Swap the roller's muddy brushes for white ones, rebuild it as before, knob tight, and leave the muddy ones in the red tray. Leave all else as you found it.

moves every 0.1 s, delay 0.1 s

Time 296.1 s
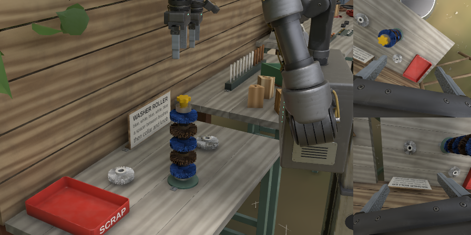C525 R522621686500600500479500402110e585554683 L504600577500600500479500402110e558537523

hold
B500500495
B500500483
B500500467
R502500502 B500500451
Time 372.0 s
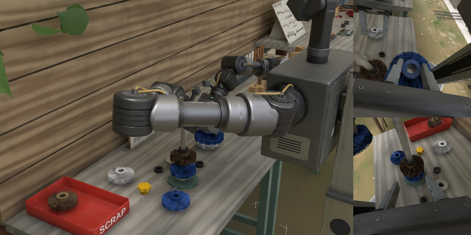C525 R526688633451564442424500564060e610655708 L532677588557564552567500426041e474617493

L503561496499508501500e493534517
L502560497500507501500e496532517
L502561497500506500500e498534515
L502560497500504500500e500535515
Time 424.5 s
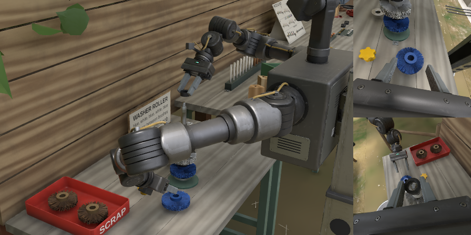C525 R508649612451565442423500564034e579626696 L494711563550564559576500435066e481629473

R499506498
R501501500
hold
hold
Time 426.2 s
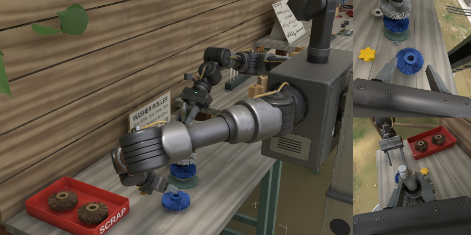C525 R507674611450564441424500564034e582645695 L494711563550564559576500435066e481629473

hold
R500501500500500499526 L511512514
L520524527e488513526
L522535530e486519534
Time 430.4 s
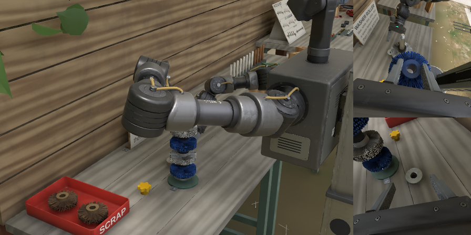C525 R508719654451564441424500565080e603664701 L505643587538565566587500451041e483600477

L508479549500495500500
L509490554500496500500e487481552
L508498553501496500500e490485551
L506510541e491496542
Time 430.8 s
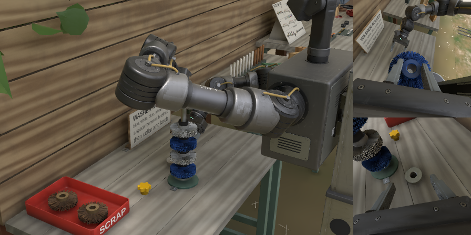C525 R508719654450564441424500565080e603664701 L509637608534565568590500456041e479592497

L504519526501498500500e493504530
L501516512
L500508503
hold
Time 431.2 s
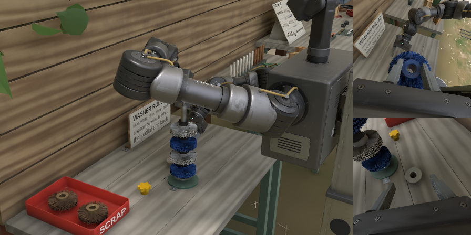C525 R508719654450564441424500565080e603664701 L510643615532564569590500457041e477593504

hold
hold
L500510499
L500521499
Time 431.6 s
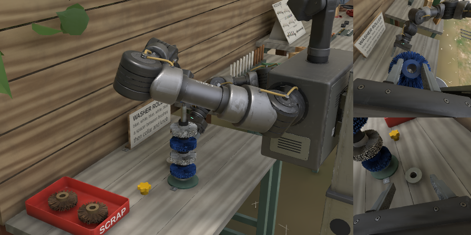C525 R508719654450564441424500565080e603664701 L510644615532564569590501457041e476594504

L500529499
L500531500
R500500500 L500532500
L501530500
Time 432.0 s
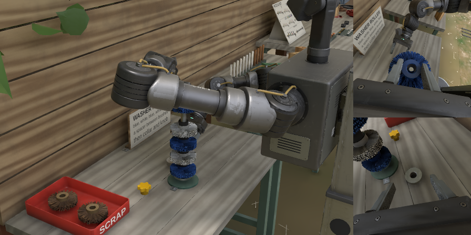C525 R508719654450564441424500565080e603664701 L510656615533564569590500457041e474602506

L501522499e497511502
L500513499
hold
L500501500
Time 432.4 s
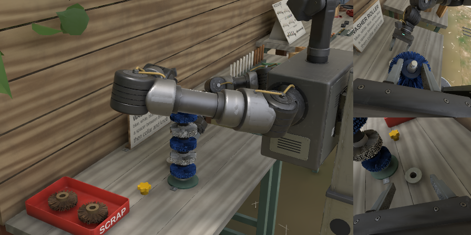C525 R508719654450564441424500565080e603664701 L510663615533564569590500457041e473605506

hold
hold
R489512487 L500501500500500500525
R479525475
R477535471
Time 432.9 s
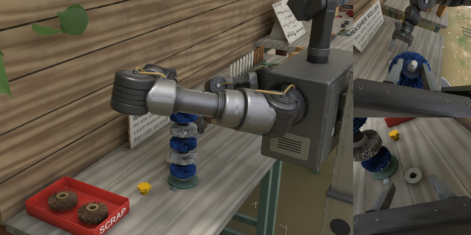C525 R505722651450564441424500565080e599666697 L510663615533564569590500457043e473605506

R482535479
R491524488
hold
hold
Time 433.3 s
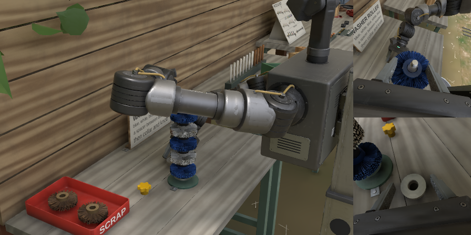C525 R499733644451564441424500565080e593671691 L510663615533564569590500457066e473605506

hold
R500500500
R500501500
R500502500
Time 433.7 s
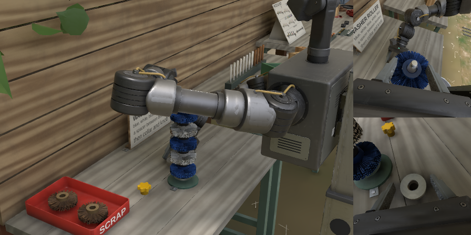C525 R499733644450564441424500565080e593671691 L510663615533564569590500457066e473605506

R500502500500500500460
R500501500500500500460
R500500499500500500460
R500500499500500500460
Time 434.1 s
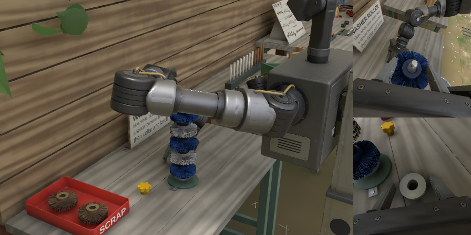C525 R499734644450564441424500565063e593671691 L510663615533564569590500457066e473605506

R500500500500500500460
R500500500500500500490
R500500500500500500490
R500500500500500500490
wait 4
R500482500 L494495486
R500463500 L487490471499500500500
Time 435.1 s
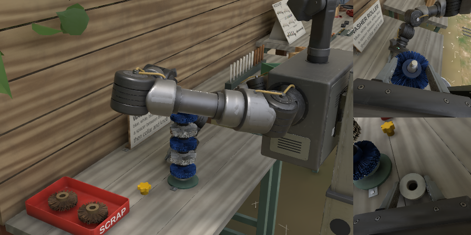C525 R499734644451564441424501565054e593671691 L510663614533564569590500457066e473605504

R499446499 L481487459499500500500
R501443497 L478493456497500501500
R501441497 L476512466492500504500e508494479
R501441497 L475531479487500506500
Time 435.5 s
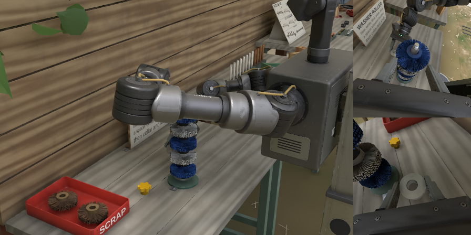C525 R499713643450564442424500565054e594661697 L501660599532566568591500457066e477604489

R501441496 L477544491483500507500
R501442495 L478548496482500508500
R501441494 L479549498482500508500
R502441493 L479549497482500508500
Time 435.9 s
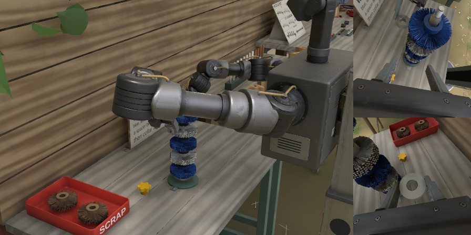C525 R499689641450564442424500565054e592649701 L492677595524583551590500457066e474603501

R502441493 L479549497482500508500e493501545
R503441492 L480549497482500509500e495503548
R503442491 L479548497483500509500e497506548
R504443486 L479548497483500508500
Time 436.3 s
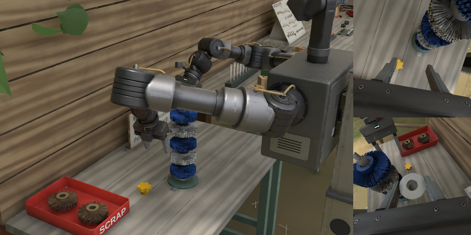C525 R500665638450564442424500565054e589635702 L484697594514595529590499457066e472605520

R507451474 L479546497483500508500
R510459462 L481544496483499508500
R514475452 L484536497486499507500
R515488448 L488526498490500505500e503520527
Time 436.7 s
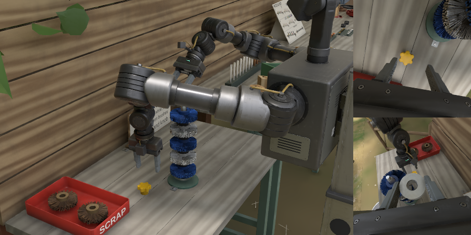C525 R503647627450564442424500565054e583625698 L475715593504600506591499458066e474612539

R513506457 L494514499495500503500e501516512
R508517471 L498505499
R505516486
hold
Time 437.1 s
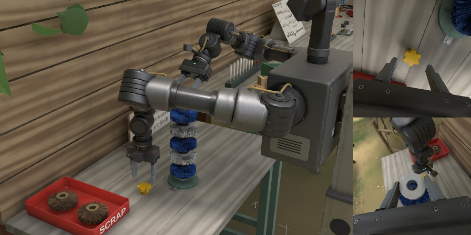C525 R507650611450564442424500565054e578628695 L473720592500600500591500458066e474616542

hold
R500500500
hold
R499504499
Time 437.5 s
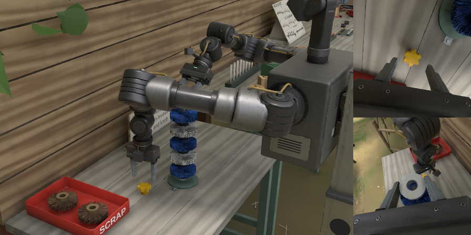C525 R508651611450564441424500565054e578629695 L473720592500600500591500458066e474616542

R500511500
R500516501500499501500
R501517501
R500515500
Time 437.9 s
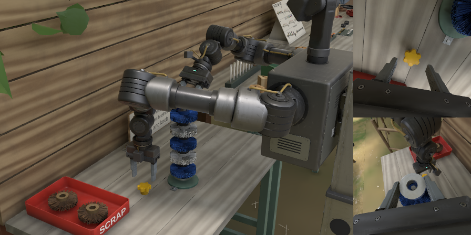C525 R507655611450564441423500564054e579633695 L473720592500600500591500458066e474616542

R500513499
R500510500
hold
hold
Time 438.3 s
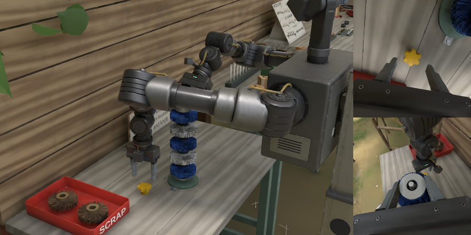C525 R507660611450564441423500564054e580636695 L473720592500600500591500458066e474616542

hold
R500501500501500500526 L500513501500501500500
L500526501
L500533500
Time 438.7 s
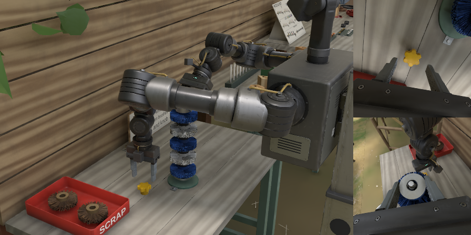C525 R507660611450564441423499564055e579636695 L473723593500600500590500457066e474620543

L500528500
L501517500
L501506500
hold
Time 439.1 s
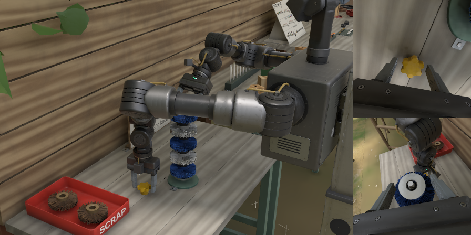C525 R507660611450564441423499564080e579636695 L473733593500600500590500457066e474625544

hold
hold
L499501500
L500502500500500500460
L500502500500500500460
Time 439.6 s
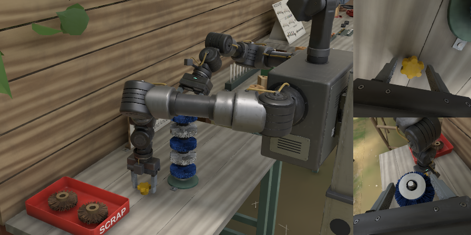C525 R507660611450564441423499564080e579636695 L473733593500600500590500457066e474626544

L500501500500500500460
L500500500500500500460
L501500500500500500460
L500499500500500500490
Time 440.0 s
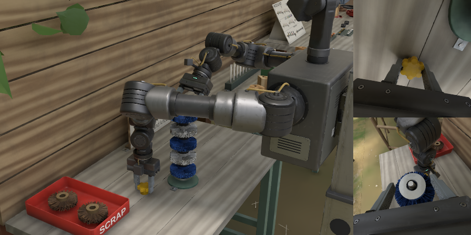C525 R507660611450564441423499564080e579636695 L473734593500600500590500457044e474626545

L500499500500500500490
L500500500500500500490
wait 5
R510494512 L500482500
R520489524 L500463500500499500500
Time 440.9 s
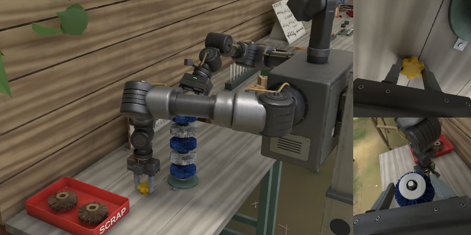C525 R508660612451564441423499564080e581636696 L473732593500600500590500457044e474624544

R529485535 L501447501500493500500
R533485539500500500497 L505443502500484500500
R534486541 L506443503500470500500
R534490541 L507446503499458500500e503470493
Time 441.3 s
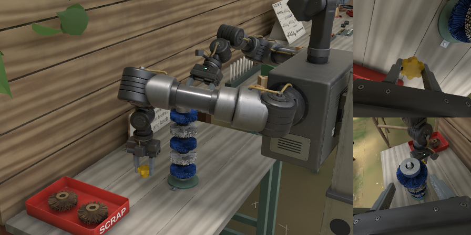C525 R521654627450564442424499565077e596633706 L474710593500600501597500478044e474611539

R534493541500500499495 L508451504499451500500e504473496
R534495541500500499493 L509455505500448500500e505476499
R531496537 L509457506500446500500e507472500
R524496529 L509458505500446499500e509469501
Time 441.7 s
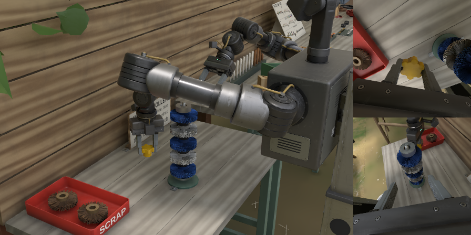C525 R535651643450564442424499565070e616631714 L478691595500600500588500547044e476600538

R513498516 L509459505500446499500e512466502
L508460504500447500500e514465502
R500500500 L508459505500446500500e514467502
L508458505500446499500e516466502
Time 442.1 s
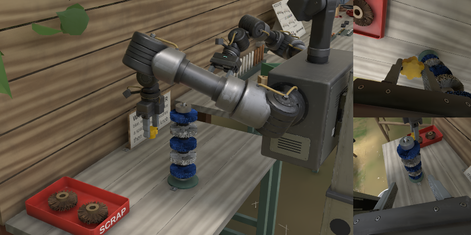C525 R538651647451564442424500565070e621631716 L481674597500600500533500594044e481586538

L509458505500446499500e517468502
L510458505500446500500e519468502
L512462507500446500500e520470504
L514465508500447500500e519474506
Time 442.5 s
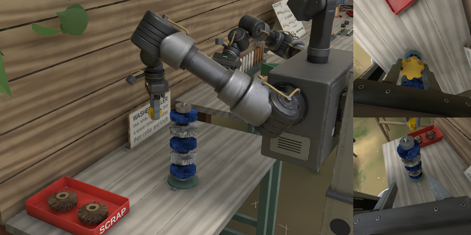C525 R538651647451565442424500564070e621631716 L485658599500600500460499591044e489573538

L518471510500447499500e518478508
L521475513500447499500e517482510
L525481515500446500500e517484513
L530486517500446500500e515488515
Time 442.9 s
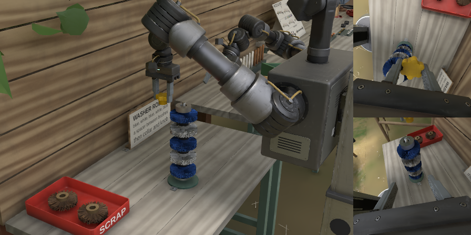C525 R538651647451565442424500564070e621631716 L493647604500600500408500540044e496565542

L534492520500447500500e511495519
L535498521500449499500e510499521
L529510517500460499500e507502519
L519518511500474499500e501507514
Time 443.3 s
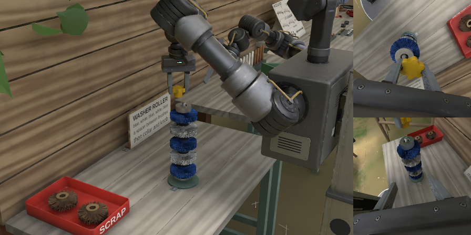C525 R538651647451565442424500565070e621631716 L507646612500600500403500474044e500564550

L509515504500486500500e497507507
L502507501501495500500e497504502
hold
hold
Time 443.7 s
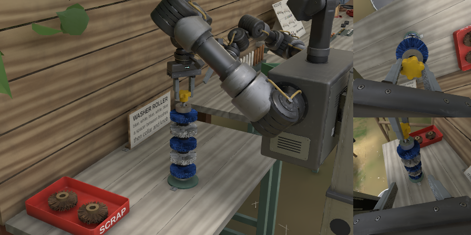C525 R538651647451565442424500564070e621631716 L509651613500600500407500463044e500566552

hold
L500501500
L500504499
L500506499
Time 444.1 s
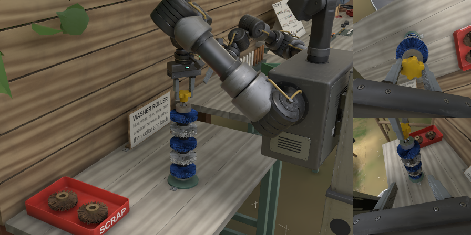C525 R538651647451565442424500565070e621631716 L509651613500600500407500463044e499566552

L500506500
L500505500
L500505500500503500500
L500503500500522500500
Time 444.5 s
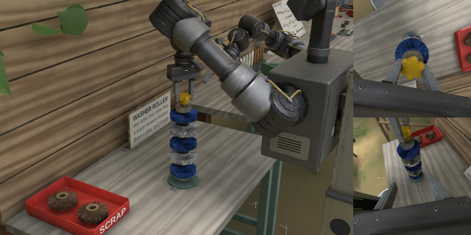C525 R538651647451565442424500565070e621631716 L509653613500600500407500464044e498567552

L500502500500542500500
L500502500500554500500e508492500
L500502500500557500500
L500502500500558500500
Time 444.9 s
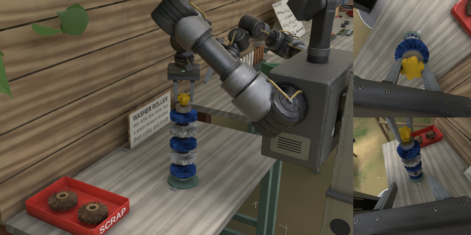C525 R538651647451565442424500565070e621631716 L509653613500600500404500528044e501565552

L500502500500557500500e508492501
L500502500500558500500
L500502500500557500500
L500502500500558500500e509492501
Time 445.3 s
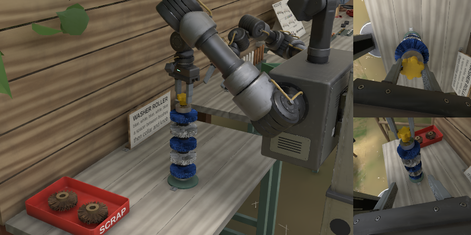C525 R538651647451565442424500565070e621631716 L509654613500600500452500588044e504562552

L500502500500558500500
L500502500500558500500
L500502500500558500500e510492502
L500502500500557500500
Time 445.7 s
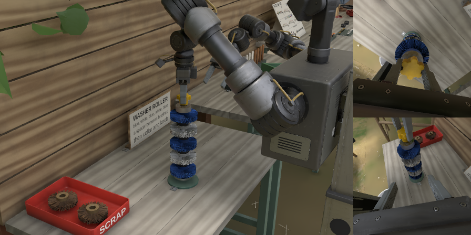C525 R538651647451565442424500565070e621631716 L509654613500600500530500596044e508558553

L500502500500557500500
L500502500500558500500e503498501
L500502500500558500500
L500502500500557500500e499501500
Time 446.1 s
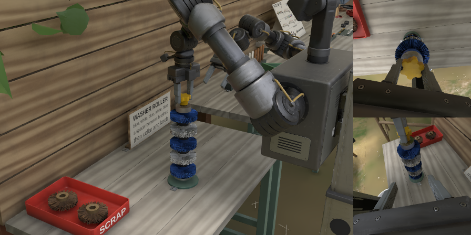C525 R538651647451565442424500565070e621631716 L509654613500600500588500547044e510556553

L500502500500557500500
L500502500500558500500e499500500
L500502500500558500500e497502500
L500502500500557500500
